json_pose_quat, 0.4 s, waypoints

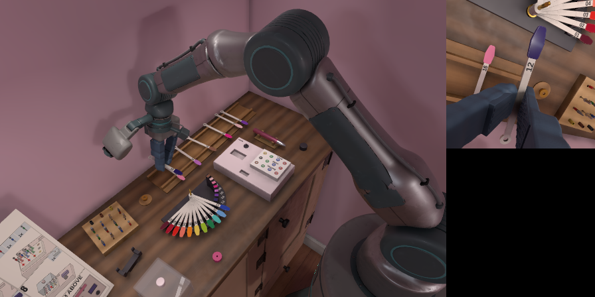R 658 139 104, -2 24 -97, -13 96 25, 7. Camera 112 413 768, 49 -48 -73, -74 -67 -6
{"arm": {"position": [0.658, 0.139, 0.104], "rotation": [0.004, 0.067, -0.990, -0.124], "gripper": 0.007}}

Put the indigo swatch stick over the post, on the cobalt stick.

{"arm": {"position": [0.513, 0.117, 0.107], "rotation": [0.035, 0.219, -0.961, -0.164], "gripper": 0.004}}
